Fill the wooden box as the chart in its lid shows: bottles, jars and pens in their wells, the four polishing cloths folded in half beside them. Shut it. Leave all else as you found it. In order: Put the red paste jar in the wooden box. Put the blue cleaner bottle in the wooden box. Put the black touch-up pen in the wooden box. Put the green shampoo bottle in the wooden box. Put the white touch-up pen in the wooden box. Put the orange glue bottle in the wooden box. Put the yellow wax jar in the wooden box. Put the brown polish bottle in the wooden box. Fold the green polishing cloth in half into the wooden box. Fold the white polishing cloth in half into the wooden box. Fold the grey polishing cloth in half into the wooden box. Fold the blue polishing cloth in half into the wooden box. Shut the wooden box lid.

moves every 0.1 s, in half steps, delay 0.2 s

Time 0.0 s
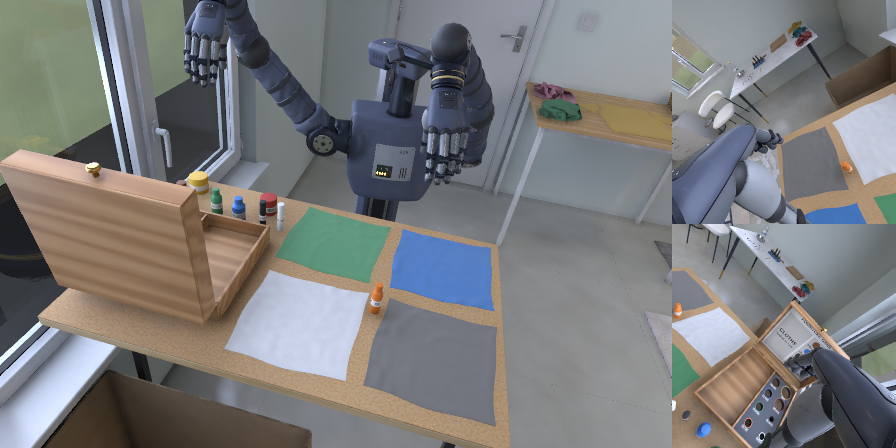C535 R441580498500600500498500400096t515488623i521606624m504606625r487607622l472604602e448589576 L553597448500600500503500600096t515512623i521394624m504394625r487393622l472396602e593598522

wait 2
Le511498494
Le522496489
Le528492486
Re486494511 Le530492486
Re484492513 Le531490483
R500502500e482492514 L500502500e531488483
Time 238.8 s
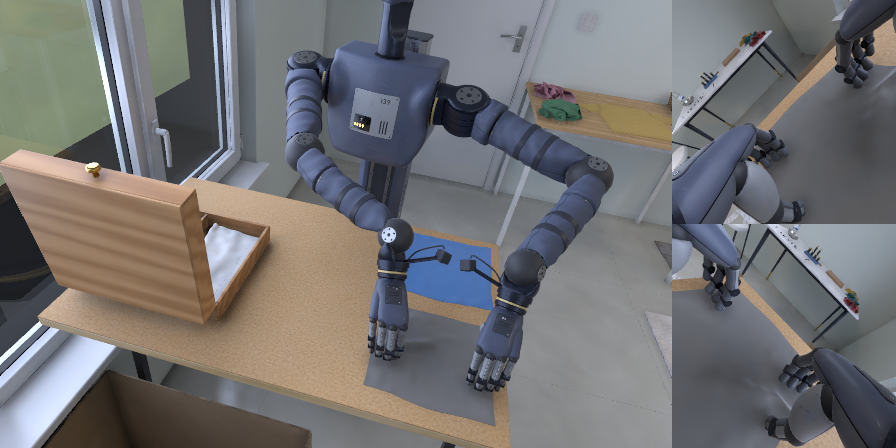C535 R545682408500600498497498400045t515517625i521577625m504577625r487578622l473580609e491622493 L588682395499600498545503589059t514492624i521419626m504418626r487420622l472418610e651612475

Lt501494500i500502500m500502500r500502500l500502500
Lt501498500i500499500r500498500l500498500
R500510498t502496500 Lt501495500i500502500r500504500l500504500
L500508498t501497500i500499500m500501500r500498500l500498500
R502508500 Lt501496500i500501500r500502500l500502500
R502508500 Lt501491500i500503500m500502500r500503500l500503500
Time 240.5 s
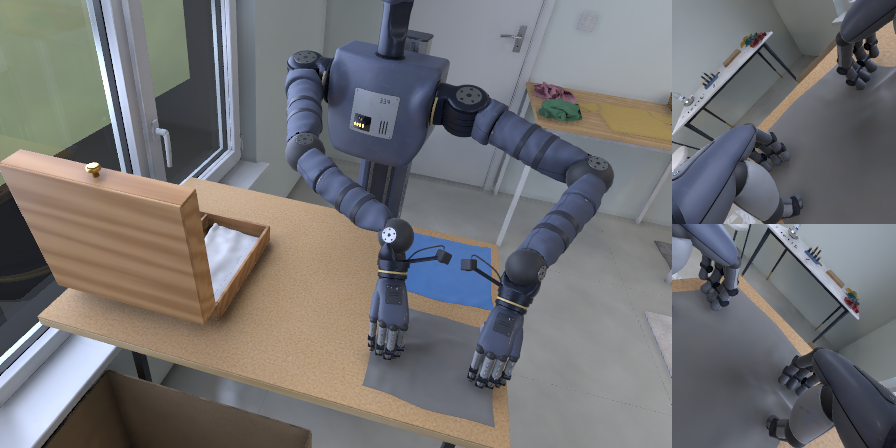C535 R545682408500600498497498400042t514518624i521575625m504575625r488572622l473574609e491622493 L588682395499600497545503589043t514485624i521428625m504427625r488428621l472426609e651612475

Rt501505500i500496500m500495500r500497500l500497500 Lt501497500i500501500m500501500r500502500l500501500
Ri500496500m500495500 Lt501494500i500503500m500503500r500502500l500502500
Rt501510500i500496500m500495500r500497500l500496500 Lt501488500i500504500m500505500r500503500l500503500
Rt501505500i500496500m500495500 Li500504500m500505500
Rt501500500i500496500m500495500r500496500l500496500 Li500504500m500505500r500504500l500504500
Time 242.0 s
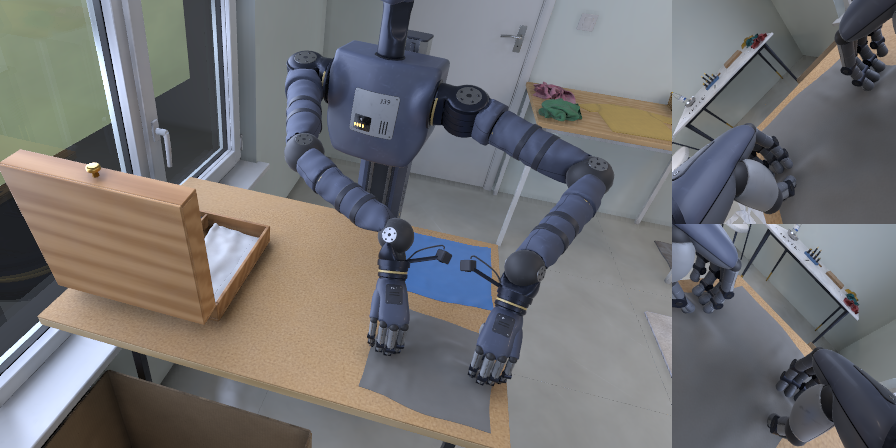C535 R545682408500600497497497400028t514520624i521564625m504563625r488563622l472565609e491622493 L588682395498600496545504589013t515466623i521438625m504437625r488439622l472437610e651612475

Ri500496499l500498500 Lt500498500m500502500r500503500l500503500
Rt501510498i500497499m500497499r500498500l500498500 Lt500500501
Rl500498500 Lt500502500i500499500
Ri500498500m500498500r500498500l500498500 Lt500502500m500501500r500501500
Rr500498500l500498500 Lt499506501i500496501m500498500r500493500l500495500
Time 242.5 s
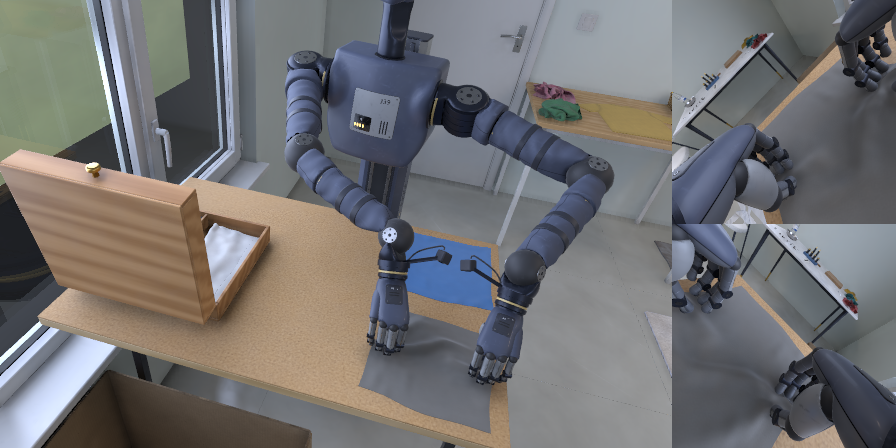C535 R545682408500600497497497400011t515533623i521558624m504560624r488557622l472559609e491622493 L588682395498600496545504589009t516464623i521441624m504439625r488443622l472442610e652612475

Rt500501500 Lt499507502r500493500l501494500
Rt500499501m500499501r500498500l500498500 Lt499508502m500497501r500494500l501494500
Lt499508502
Rt500498501i500501501
Rr500499500l501499500 Lt499507502
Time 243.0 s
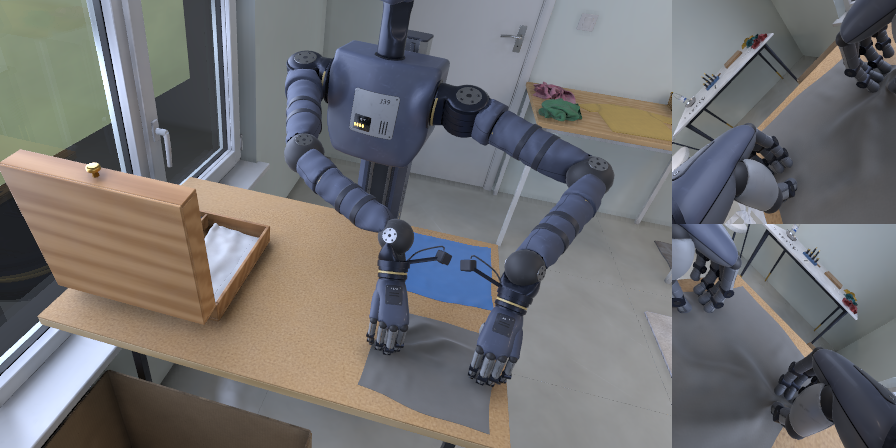C535 R545682408500600496497496400009t516534623i521557624m504559625r488555622l472557609e491622493 L588682395498600496545504589015t515467624i521437625m504437625r488437622l473435610e651612475

Ri500500501r500499500l501499500
Rt499497501m500499500r500498500l500498500 Lt500507501
hold
Rt500500501i500499500m500498500
Rt500501500i500498499 L502504502502500500500
R498504500t500504499i500496499m500498499r500499500l500499500 L502502500t500511501i500495500m500495500r500495500l500495500
Rt500509498i500494498m500496499 L500498498502498500500t500521500i500486500m500488500r500490500l500486500
Rt501511497i500494498m500496499r500499500 L500494498504498499500t500529498i500480500m500486500r500484500l500484500
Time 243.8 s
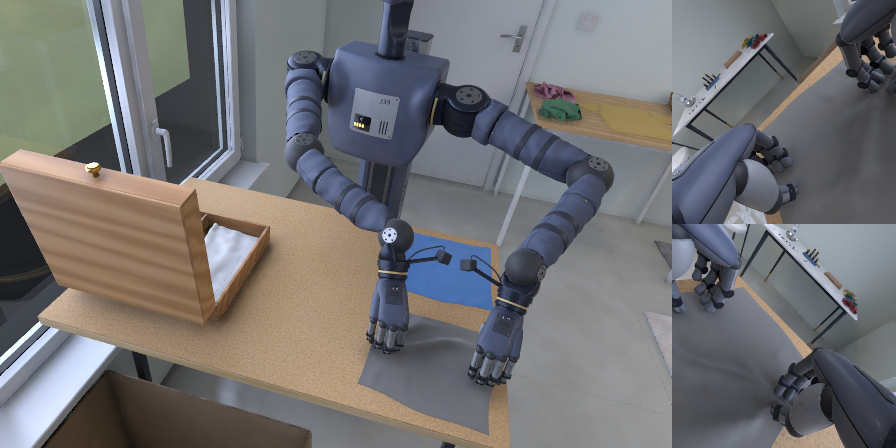C535 R545682408500600496497496400006t516534623i521555625m504556625r488552622l472554609e491622493 L588682395498600497545504589022t515473625i521436625m504435626r488435622l473434610e651612475

Rr500499500l501499500 L497494495t500526497m500486500l500487500
R498500500t501507498i499496499m500497499r500498500l501498500 L494496493502498498500t500507499m500490500r500489500
L495498495t500494501l500495499
L495498495t500490501
Rt501506498i500495499m500498500r500498500l500499500
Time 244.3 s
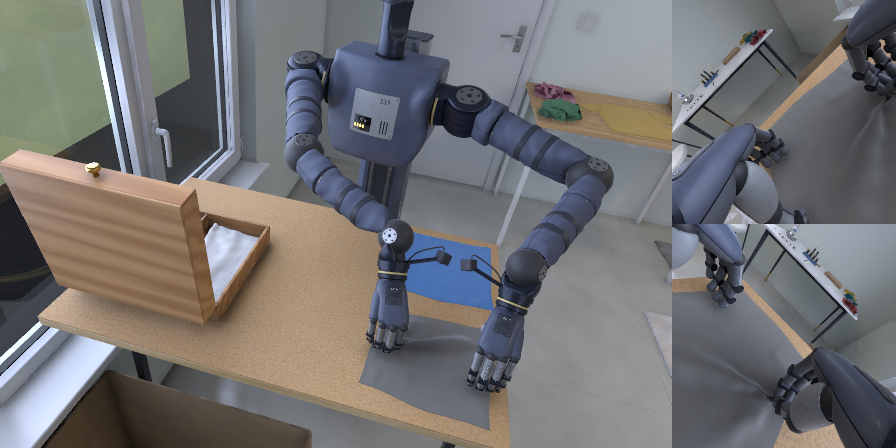C535 R545683408500600496497496400000t516542622i521551624m504552624r487550622l473552609e491622493 L587681394500600499543501590068t515499623i521416625m504417626r488417622l473416610e650612474

Rl500499500 L500500500t500497500
Ri500494498
Rt501507498m500498500r500499500l500498500
hold
Ri499494498
Rt502508497m500498499
hold
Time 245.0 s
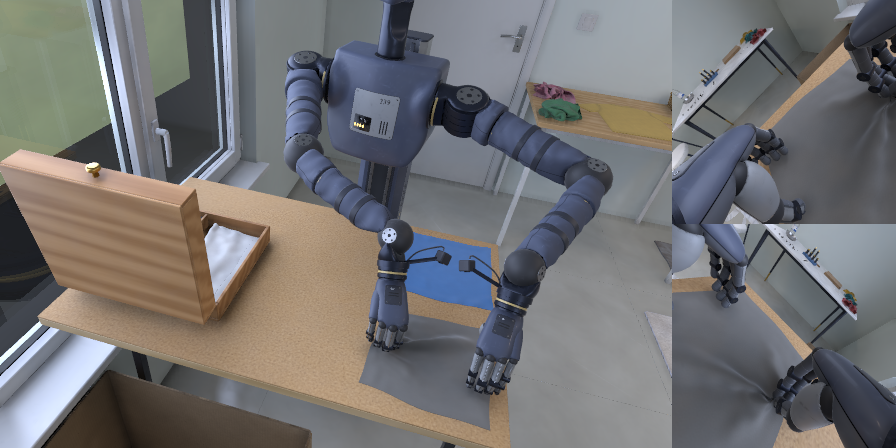C535 R545682408500600496497496400000t515542622i521551625m504550624r487548622l473549609e491622493 L587681394500600499543501590060t515491624i521416625m504416626r488415622l473413609e650612473

Ri500493497
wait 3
Ri499493498 L501502504
L504504507
L504506509
L504508507
L501508506
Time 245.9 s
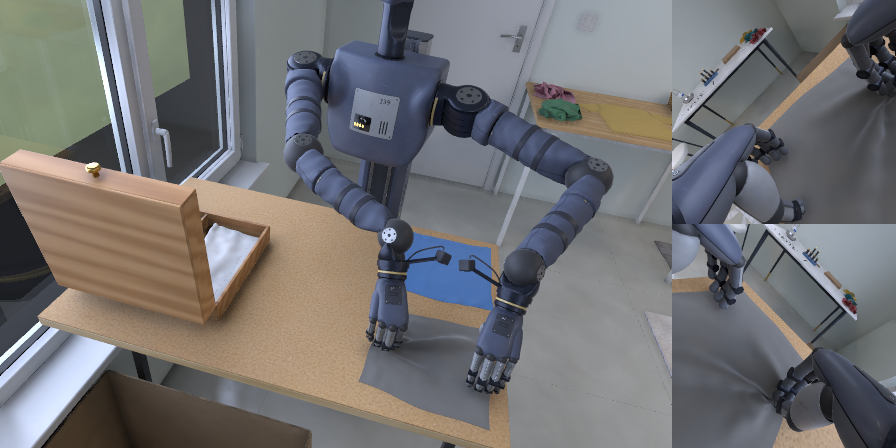C535 R545682408500600496497496400000t515542622i521550625m504549624r487547622l473549609e491622493 L587682395500600499543501590060t515491624i521416625m504416626r488415622l473413609e651612474

L501506504
Lm500500499
L500508502
hold
hold
L502506500t501502500
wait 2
Lt501502501
Lt501503501
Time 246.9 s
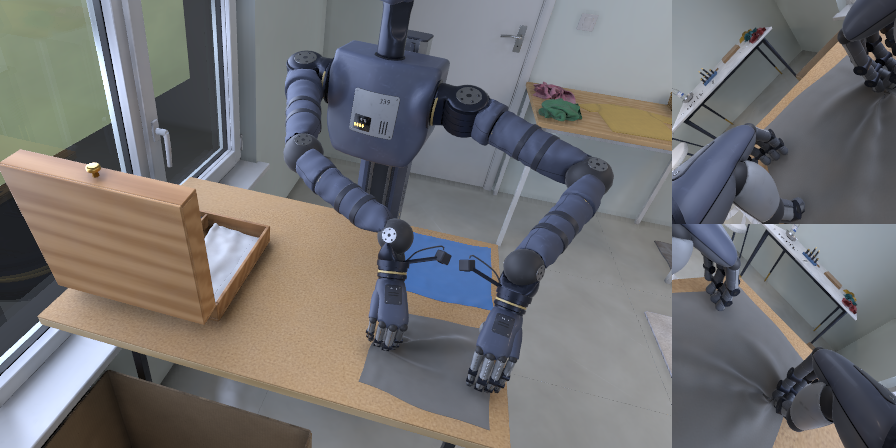C535 R545682408500600496497496400000t515542622i521551625m504549624r487547622l473549609e491622493 L588682396500600499543501590059t515490625i521416625m504416625r488415622l473413609e651612475

L500508502
L500508502
Lt501503500
hold
L500506502i500501500r500501500l500502500
Lt501500500r500506500l500506500
Lt501495499i500504500m500502500
L500508502t500499500i500501500m500500501
Lt501494500i500503500m500502501r500502500l500502500
Rm500498500 Lt501498500i500501500m500500501
Lt501494500i500503500m500502500r500501500
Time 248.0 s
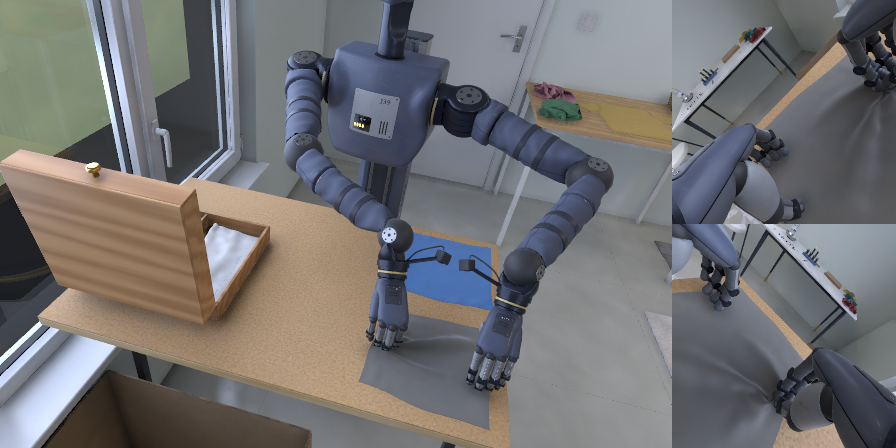C535 R545682408500600496497496400000t515542622i521551625m504549624r487547622l473549609e491622493 L588682396500600499543501590056t514488624i521419625m504416626r488422622l473420609e651612475

Lt501489499i500505499m500503499r500502500l500501500
Rt502509497 Lt501488499
L500506498t501488499i500504500m500503500r500502500l500502500
Ri499492497 Lt501490499i500504500m500503500r500503500l500503500
L500506498t501491499i500504500m500504500r500503500l500504500
Rm501498499 Li500504500m500504500r500504500l500504500
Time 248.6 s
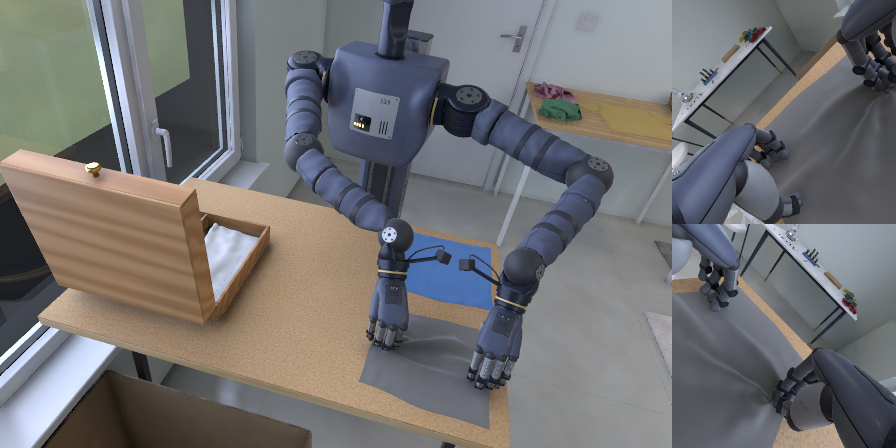C535 R545682408500600496497496400000t515543622i521551625m504549624r487547622l473549609e491622493 L588682396500600499543501590043t515481624i521425625m504420625r488424622l473422609e651612475

Lt501494500i500504500m500504500r500504500l500504500
Rt502509497 L500506500t500495500m500504500
Lt500495500i500504500m500504500r500503500l500503500
L500508500t500495499i500504500m500504500r500503500l500503500
Lt500494499i500504500m500504500r500504500l500504500
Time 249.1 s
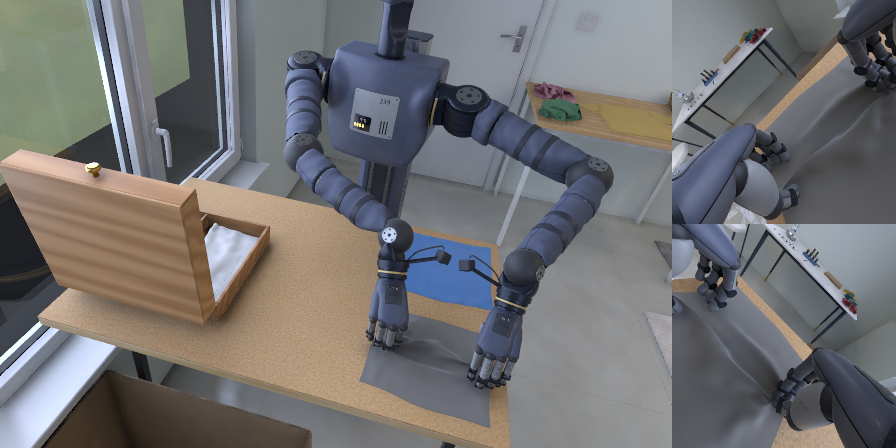C535 R545682408500600496497496400000t515542622i521550625m505548624r487547622l473549609e491622493 L588682396500600499543501590031t515474624i521430625m504425625r488429622l472427609e651612475

Li500504499
Lt500496499i500504499m500503499r500503500l500503500
Lt500497500i500504500m500503500r500503500l500503500
Lt500497500i500503500r500502500
Lt500497500i500504500m500502500
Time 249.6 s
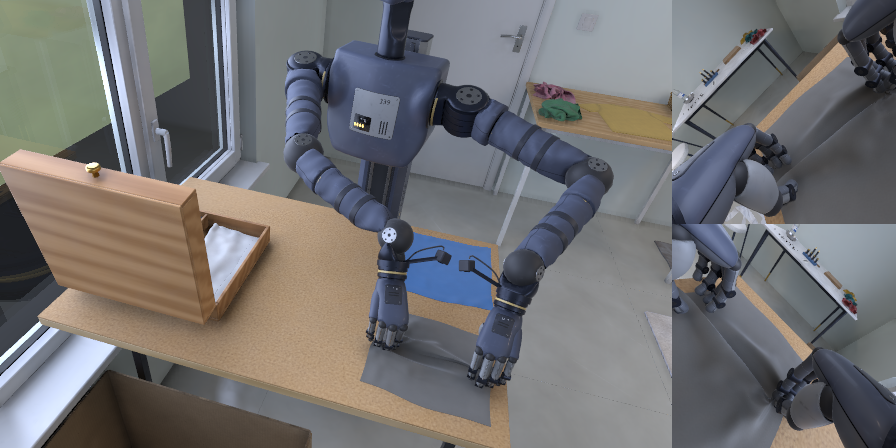C535 R545682408500600496497496400000t515543623i521550625m505548624r487547622l473549609e491622493 L587682395499600498543502590021t515468623i521434624m504430624r488434622l472432609e651612475

Lt500497499i500505499m500503500r500502500l500502500
Lt500497499l500502500
L503510504t500497499i500505499m500502500r500502500l500502500
Lm500502500r500502500l500502500
L502508502502500500500
Lt500499500i500503499
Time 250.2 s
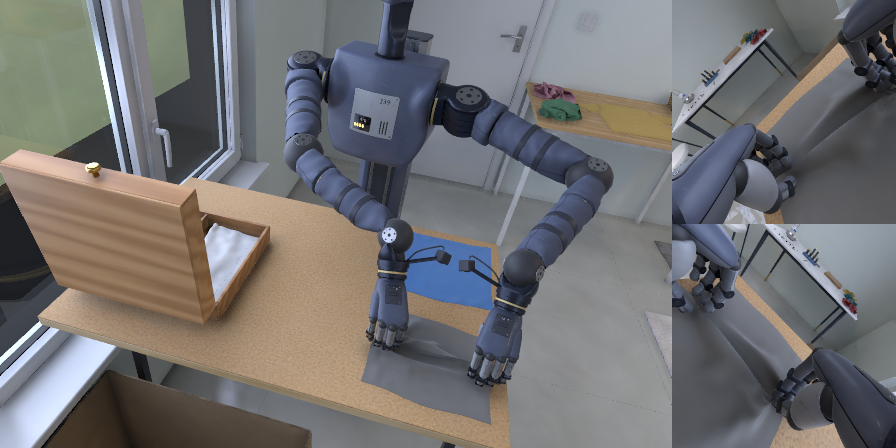C535 R545682408500600496497496400000t515543623i521550625m505548624r487547622l473549609e491622493 L587682395499600498543502590012t516463622i521437625m504434625r488438622l472436609e651612475

Lr500501500
L503508504t500499500i500503500m500502500l500501500
hold
L500500500500500500500t500499500r500501500
L500502500t500495499i500504499m500503500l500501500
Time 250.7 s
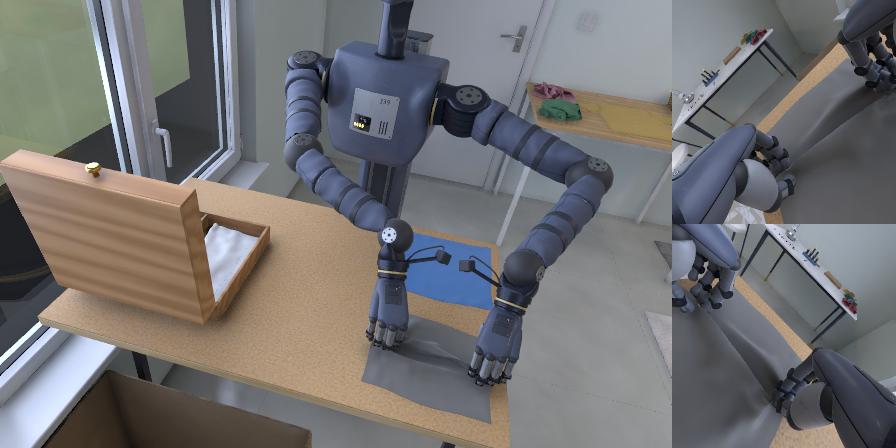C535 R545682408500600496497496400000t515543623i521550625m505548624r487547622l473549609e491622493 L588682395499600498543502590009t516462622i521440624m504435625r488440622l472438609e651612475

L502504502502500500500t500494499r500502500
L502506502i500504499m500503499l500502500
Lt500496499r500502500
Li500503500m500503500l500502500
L500504502t500496499i499504499r500502500
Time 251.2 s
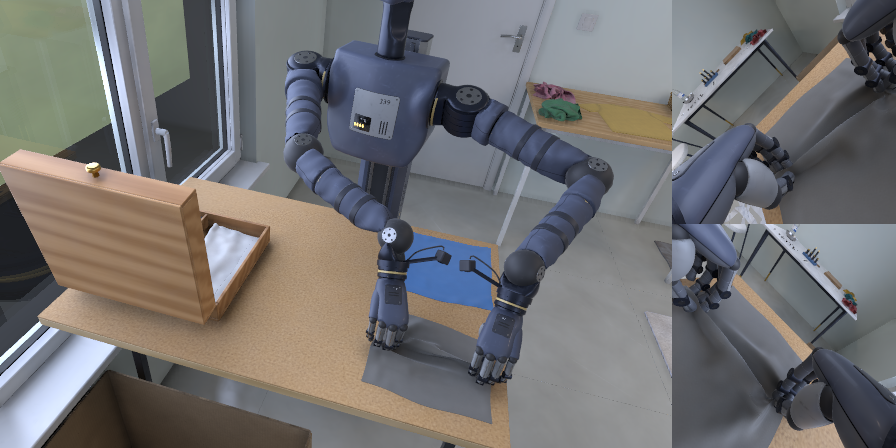C535 R545682408500600496497496400000t515542623i521550625m505548624r487547622l473549609e491622493 L588682396499600498543502590002t516458621i521443624m504439624r488442622l472440609e651612475

Lt500495499m500502500l501502500
Lr500502500
Lt501495498i500505498m500502499l500502500
Lt501494498i500506499
Lm500502500r500501500
hold
Li500506498r500501500l500501500
Lt501493498m500502500r500501500
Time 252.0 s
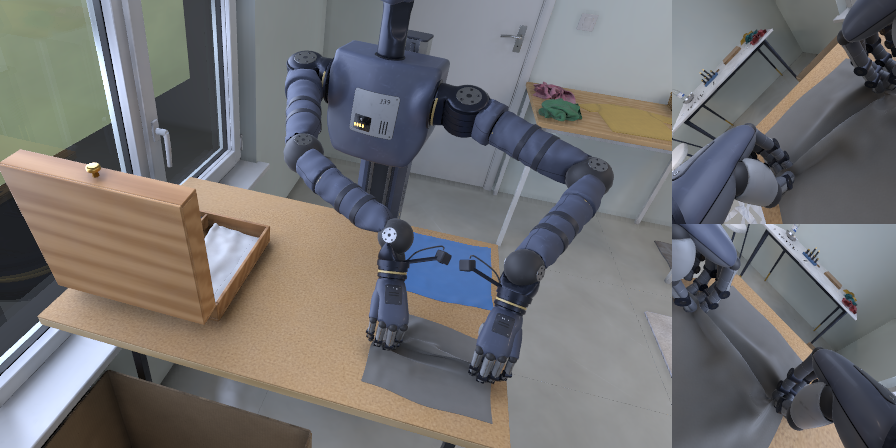C535 R545682408500600496497496400000t515542623i521550625m505548624r487547622l473549609e491622493 L588682396499600498543502590000t516458622i521444625m504442624r488446622l472444609e651612475

Li500506498
Lr500501500
R500498498 L500502502t501492497i499507498m500502499l500501500
R500494500502498500500 L500498502r500501500
R502486500 L500490502500502500500
R502480500 L498482502m500502499
R502476502502498500500 L498476500500502500500
R498474502 L498474500
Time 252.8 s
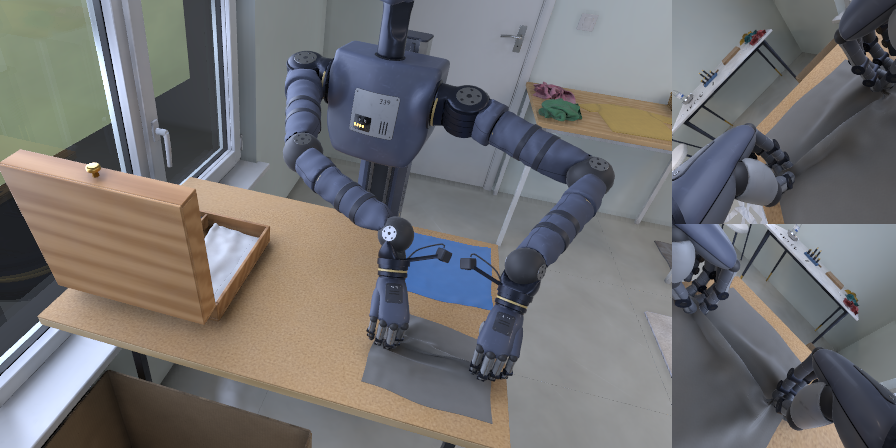C535 R545680408500600497498497400000t515542623i521550625m505548624r487547622l473549609e490621492 L588680396499600498544502590000t516458622i520444625m504443624r488447622l472445609e652611475

R498474502 L498474502500502500500
Rr500503500l500502500 L498484502
Rl500504500
R500500500
Rt501508497i499493497 L500500500
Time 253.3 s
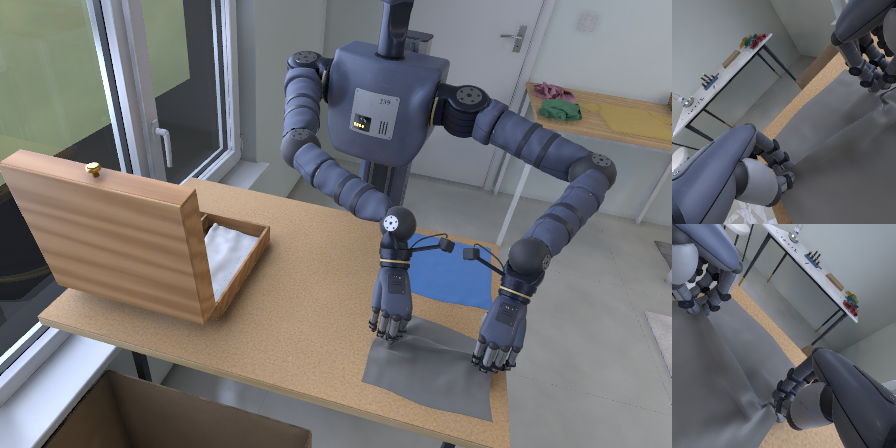C535 R545675408500600498499498400000t515542623i521550625m505548624r488550622l473551609e489619492 L587675396499600498545502589000t516458622i520444625m504443624r488447622l472445609e653610476

Rt501503498i500496498m500501500r500502500l500502500
R500502500t500492501i501509502m499508501r499512501l498510502
R500504502500498498500t500474502i501522502m499526503r499524501l498524502
R502506502t500471502i500530501m499534502r500532500l499527501
R502506500499498496500t500474501m500525500r501523499
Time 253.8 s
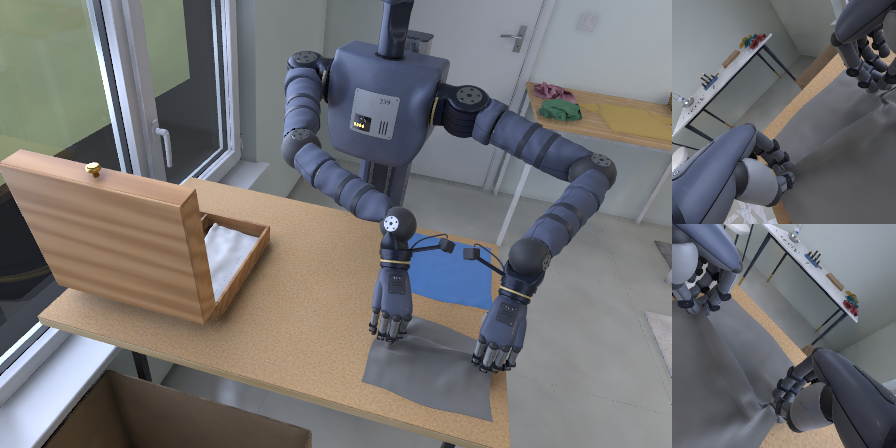C535 R545676408501600498499498400023t515527624i522565627m504565627r486568623l470570612e489619492 L587676396499600498545502589000t516458622i520444625m504443624r488447622l472445609e653610476

R504508501501496496500i499515498m500512498l502511498
R502508502501496496500t500494500m500505499l502507498
R504508501499496494500
R504508499499496494500
R504508499501496496500
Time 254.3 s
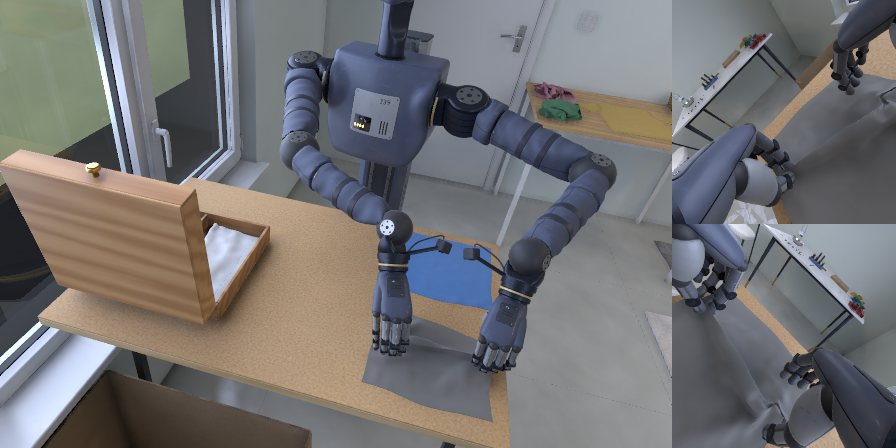C535 R546678408505600498502498400062t515508625i521585626m504585625r488585622l472587610e488621492 L587676396499600498545502589000t516458622i520444625m504443624r488447622l472445609e653610476

R504508501501498496500
R504508501499498496500
R502506502499498496500
R500504500500498498500
hold
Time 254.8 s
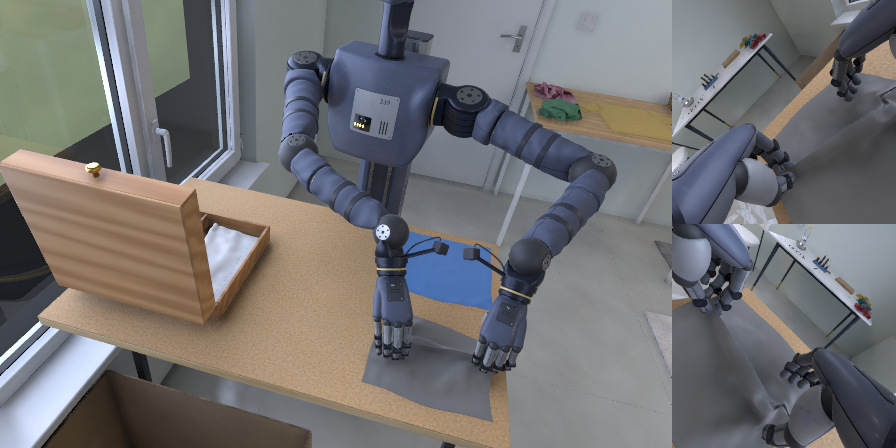C535 R548680408509600498505498400062t515508625i521585625m504585625r488585622l473588609e487623493 L587676396499600498545502589000t516458622i520444625m504443624r488447622l472445609e653610476

R500502500
hold
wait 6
R500502500
R500506500
R500508502
